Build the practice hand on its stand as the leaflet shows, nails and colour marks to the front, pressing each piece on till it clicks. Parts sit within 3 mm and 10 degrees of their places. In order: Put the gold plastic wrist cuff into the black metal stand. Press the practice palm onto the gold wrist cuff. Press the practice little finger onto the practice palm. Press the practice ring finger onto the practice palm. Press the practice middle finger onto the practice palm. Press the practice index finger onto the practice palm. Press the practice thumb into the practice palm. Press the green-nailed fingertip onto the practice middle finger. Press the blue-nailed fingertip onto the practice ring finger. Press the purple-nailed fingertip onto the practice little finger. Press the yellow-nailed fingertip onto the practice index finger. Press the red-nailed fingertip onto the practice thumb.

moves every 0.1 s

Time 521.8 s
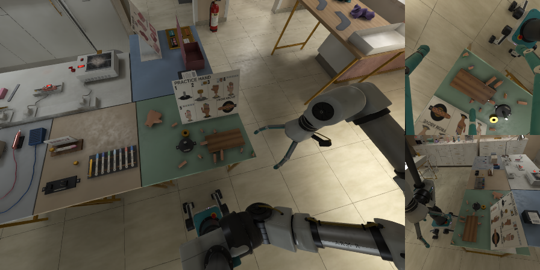C567 R579642299500600500406500466175t500404700i583548700m417548700e624585223

R499499499
R499496498
R500490497501500500500e501492498
R500482496e501482495
R500473495e500472494
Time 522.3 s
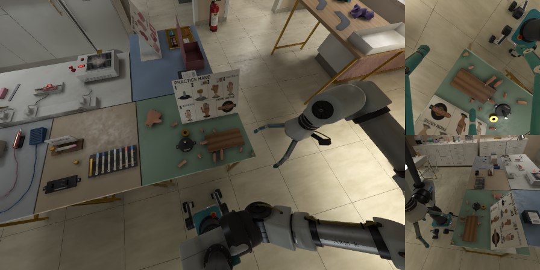C567 R578642301500600500406500466175t500404700i583548700m417548700e623584224

R500466495501500500500e499467495
R499465498e498465497
R499467499e499466498
R499470499e500467499
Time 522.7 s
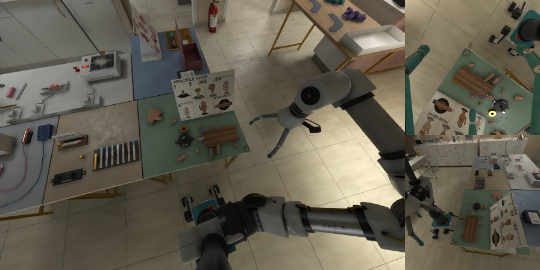C567 R574642312500600501406500466175t500404700i583548700m417548700e618583234

R500471499e500468499
R500471499e500469500
R499472500e500469500
R498472500e500469501
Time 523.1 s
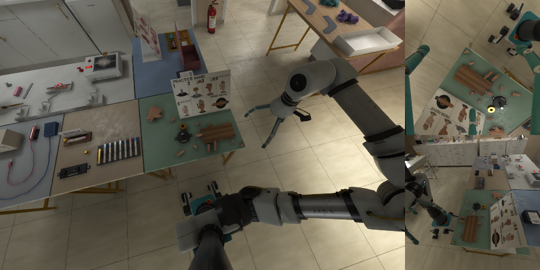C567 R570642323500600501406500466175t500404700i583548700m417548700e613582244

R498473500e500469501
R499473500500500500500e499469501
R499474500e499469501
R499479500e500470502
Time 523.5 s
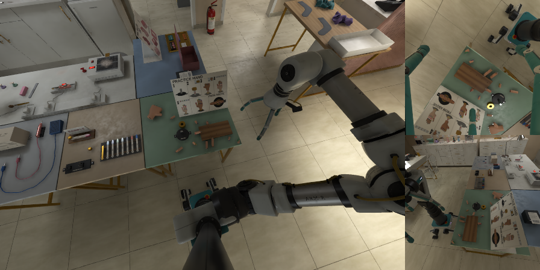C567 R567643333500600501406500466175t500404700i583548700m417548700e609581254

R498486500500500500500e500478503
R498494500e501488503
hold
R499498500500500500500
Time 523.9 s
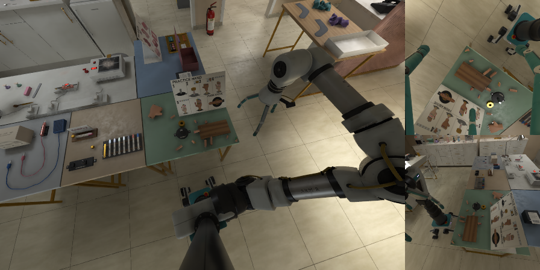C567 R565646338500600500406500466175t500404700i583548700m417548700e607580259

hold
hold
R499498498
hold
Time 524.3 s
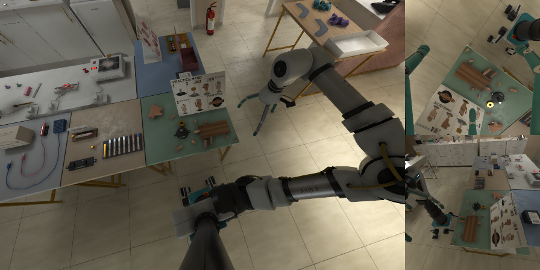C567 R565646338500600500406500466175t500404700i583548700m417548700e606580259

B502505499
B505513498
B509523497
B512532496
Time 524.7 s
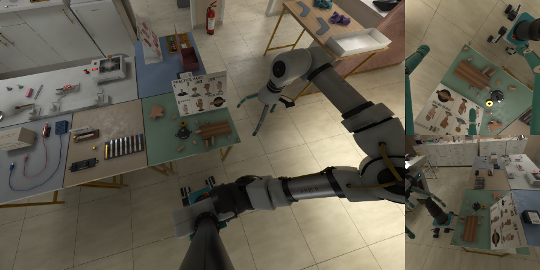C567 R562646337499600500406499466175t500404700i583548700m417548700e604580258

B515540494
B518547493
B520553492
B522558491
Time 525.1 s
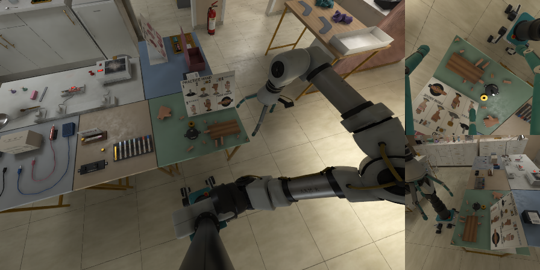C567 R562646337500600500406500466175t500404700i583548700m417548700e606579258

B524562491
B526565490
B526567490
B526567490
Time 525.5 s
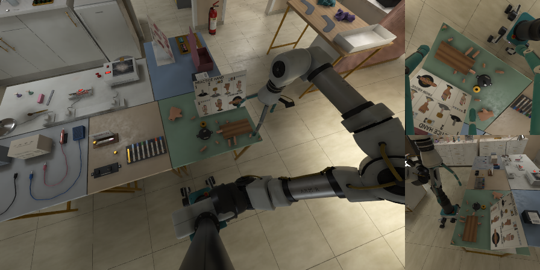C567 R563646338500600500406500466175t500404700i583548700m417548700e609579258

B526567490
B526565490
B525562491
B523558492
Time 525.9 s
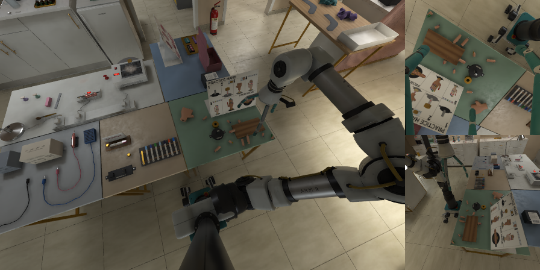C567 R565646338500600500406500466175t500404700i583548700m417548700e610580259

B520553492
B517546493
B515538494
B512530496
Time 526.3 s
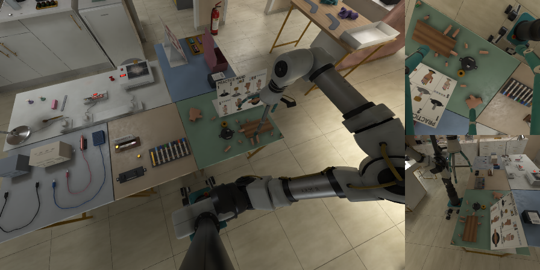C567 R566646339500600500406500466175t500404700i583548700m417548700e611580259

B508522497
B504513498
hold
hold
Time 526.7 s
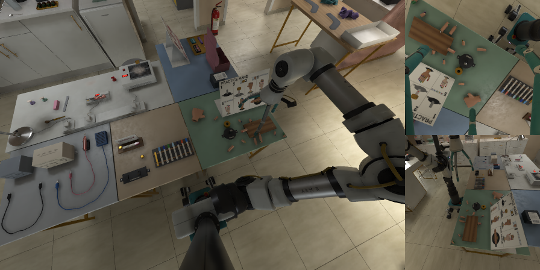C567 R567646339500600500406500466175t500404700i583548700m417548700e609581259

hold
hold
hold
hold
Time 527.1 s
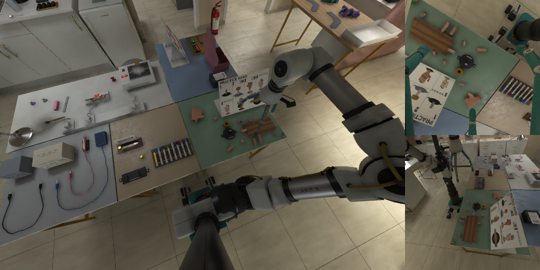C567 R565646338500600500406500466175t500404700i583548700m417548700e607580259

hold
hold
hold
hold
R500506498502498502500t500504500i496498500m504498500e518516502
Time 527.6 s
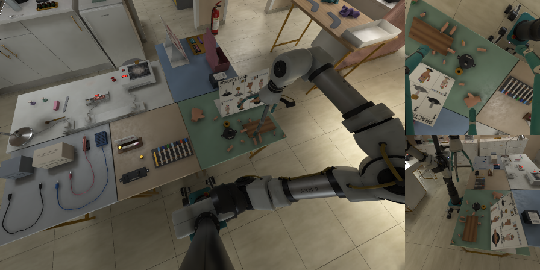C567 R565646338500600500406500466175t500404700i583548700m417548700e606580259

R502515498505496505500t500510500i491495500m508495500e535533501
R504530500510492511500t500512500i490494500m510494500e552553497
R507542504513490515500t500511500i491495500m510495500e559568493
R504550509513490516500t500511500i491495500m510495500e555571495
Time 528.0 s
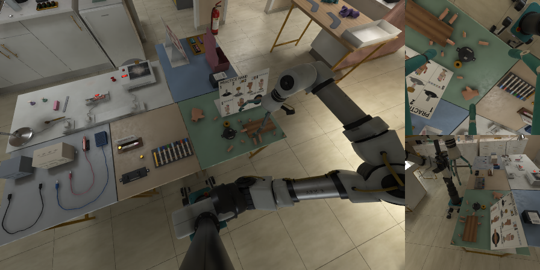C567 R566656340488599510409493459149t500420700i570540700m430540700e620593258

R499551514511491515500t500511500i491495500m509495500
R495542515508494511500t500511500i491495500m509494500
R493530512505496507500t500511500i490494500m509494500
R495516506t500511500i490494500m509494500
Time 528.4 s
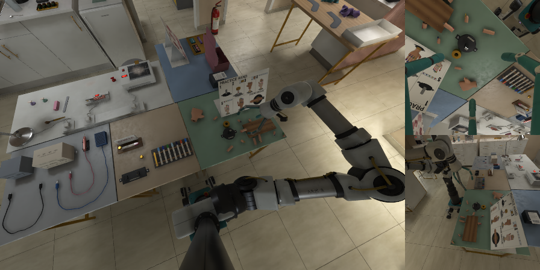C567 R563669345475595517414486451119t500435700i557533700m443533700e630610258

R496507502t500511500i490494500m510495500
Rt500511500i490494500m510495500
Rt500511500i490494500m510494500
Rt500512500i490494500m510494500
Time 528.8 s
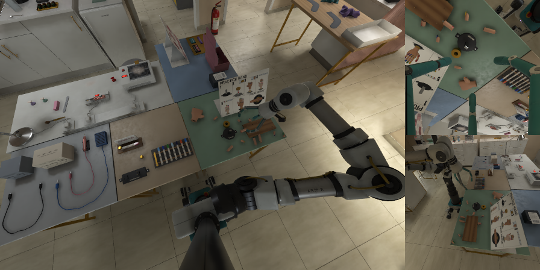C567 R563670345474595517414486451089t500450700i544525700m455526700e631612259

Rt500503500i497499500m503498500
Rt500511498i485492498m514492498
Rt500503500i498499500m502499500
R499497497t500505499i494496499m506497499
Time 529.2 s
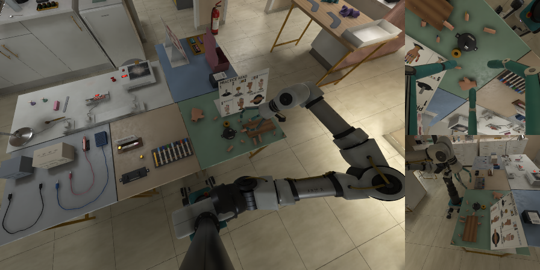C567 R563670345474595518414486451070t500459699i535521699m464521699e631611259

Rt500498501i503501501m498501501
hold
hold
hold
R497505502500499501500
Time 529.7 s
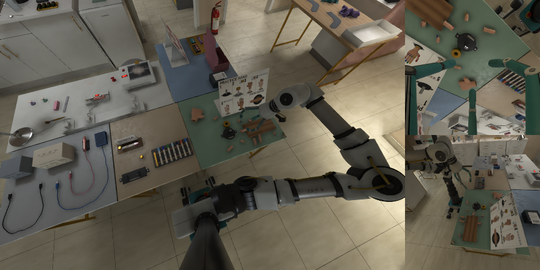C567 R563670345474595518414486451072t500457700i536521700m463521700e631611258

R494513507500498501500
R488527514499496500500
R483538521498495499500
R480544524496494497500e498519551
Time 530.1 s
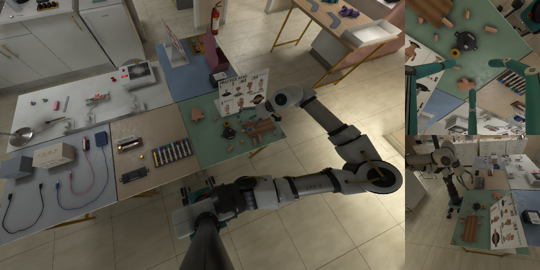C567 R560677349473595516416485448072t500457700i536521700m463521700e631614265

R479545524495494494500e495519556
R482543522495495491500e487508555
R487540521494495488500e477488550
R492537519494496485500e463466545
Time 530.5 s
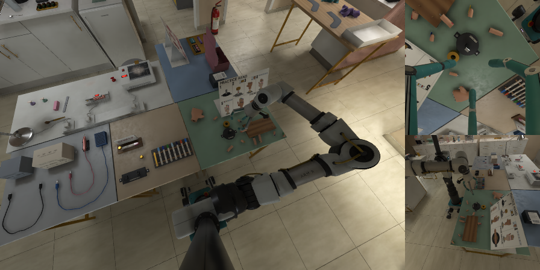C567 R555692356481598508418488444072t500457700i536521700m463521700e627615282

R496533517494496484500e456459542
R498528514495497485500e458465536
R500520509497498489500
R501511504498499493500
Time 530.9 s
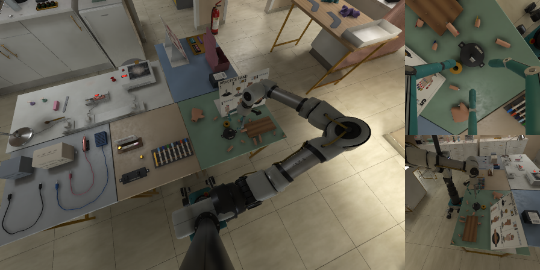C567 R556702360498600501419498441072t500457700i536521700m463521700e614602295

hold
hold
hold
hold
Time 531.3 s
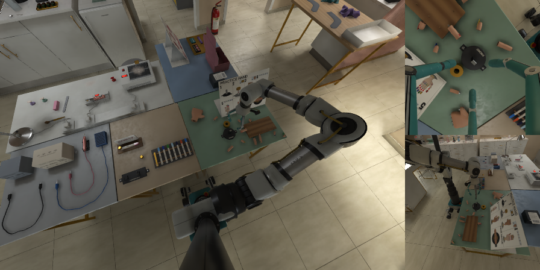C567 R557703361500600500419500441072t500457700i536521700m463521700e611601296

R508496498504497502500
R517493498507494504500
R527493500512488507500
R533495502515484509500e546538454
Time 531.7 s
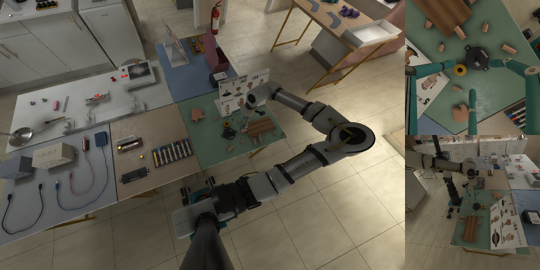C567 R563701362495600508424501435072t500457700i536521700m463521700e619606290

R528500506515482509500e541542459
R519504508512483507500e531539471
R509506507508487505500
R503505505
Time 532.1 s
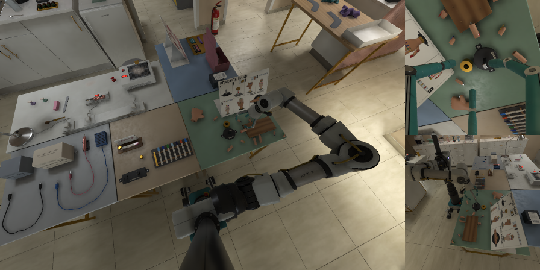C567 R567703365484597519436504423072t500457700i536521700m463521700e629618279

hold
hold
hold
R498499500500499499500
R495501506499495499500
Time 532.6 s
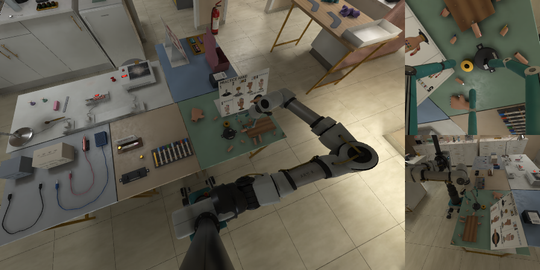C567 R568703365484597519438505422072t500457700i536521700m463521700e630620279

R493504512498491497500
R493505518496488495500
R495503521493488493500
R497500522492488491500e470477541
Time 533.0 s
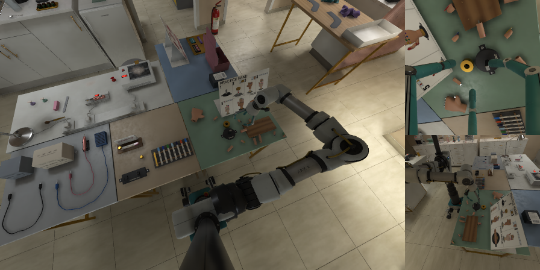C567 R566705370486598514447504415072t500457700i536521700m463521700e627621288

R498497521491488490500e463467540
R501494518492490489500e462467535
R502492514493492490500
R503494508
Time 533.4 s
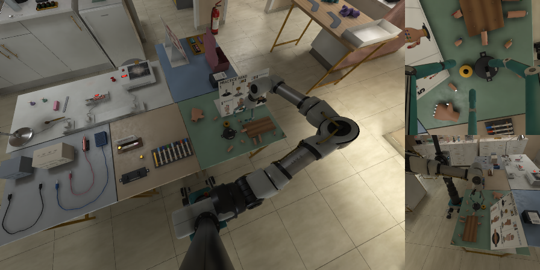C567 R568704376497600502457501410072t500457700i536521700m463521700e615610299

R502496503498498497500
hold
hold
hold
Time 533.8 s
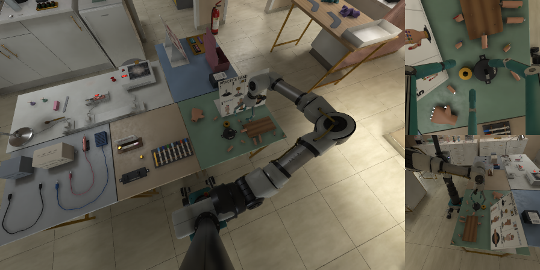C567 R569703377499600500459500409072t500457700i536521700m463521700e613609301

hold
R499496498
R499491498e498491500
R499484498e496482500
R499476498e494473499
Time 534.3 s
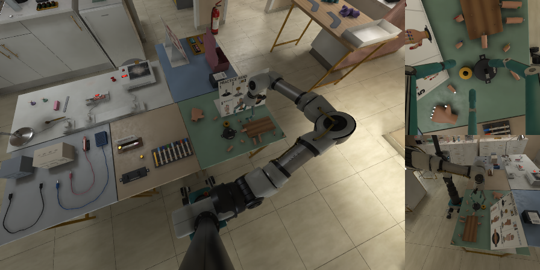C567 R568703378499600501459500409072t500457700i536521700m463521700e612608302

R499471498e495470499
R499466498e494467498
R499466498e495468498
R499469498e496471499
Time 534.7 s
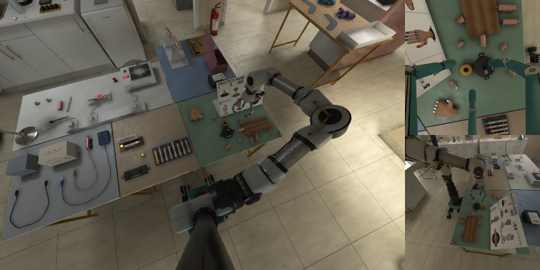C567 R566701383499600501459500409072t500457700i536521700m463521700e608605307

R500472499e497473500
R500474499e498474501
R500473499e498473501
R499471499e498472501
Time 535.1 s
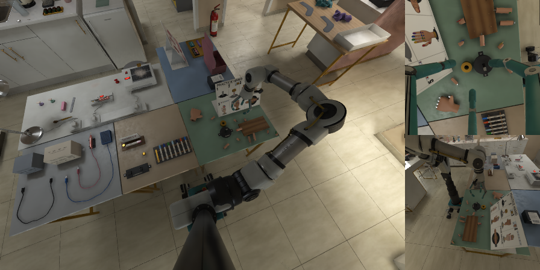C567 R564701388499600500459500409072t500457700i536521700m463521700e605603311

R499470499e497471501
R499471499e498472501
R499472499e498472501
R499472498e498473501
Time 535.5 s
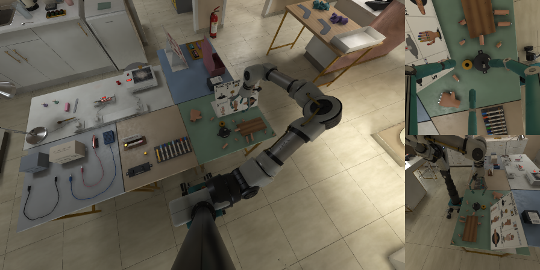C567 R563701391499600501459500409072t500457700i536521700m463521700e602602314

R499473498e498474501
R499474498e499475502
R499471499e499473502
R499470499e499472502
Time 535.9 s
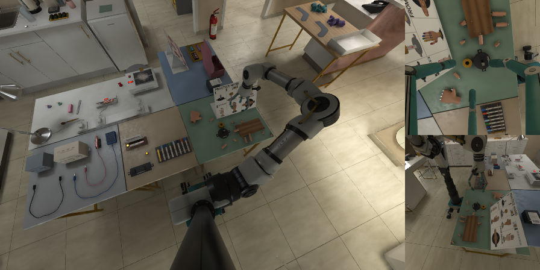C567 R562702393500600500459500409072t500457700i536521700m463521700e601601316

R499469499e498471502
R499471498e498472502
R499472498e498472502
R499475498e499474503
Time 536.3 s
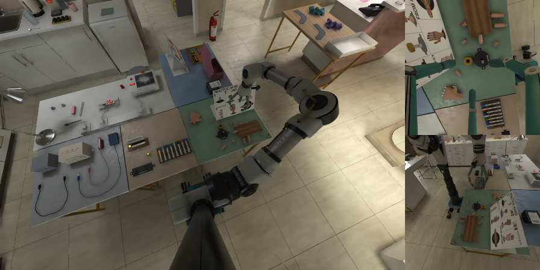C567 R562702395500600501459500409072t500457700i536521700m463521700e599600317

R499480498e499477504
R499486498e499485503
hold
R500496499
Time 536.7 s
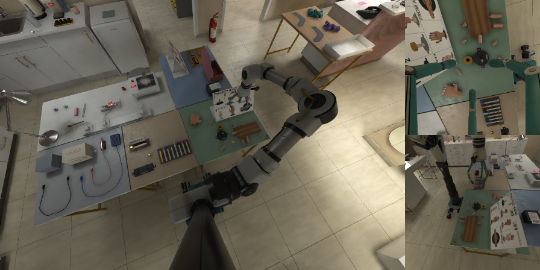C567 R562704395500600500459500409072t500457700i536521700m463521700e598600318

hold
hold
hold
hold
R504505492504499503500
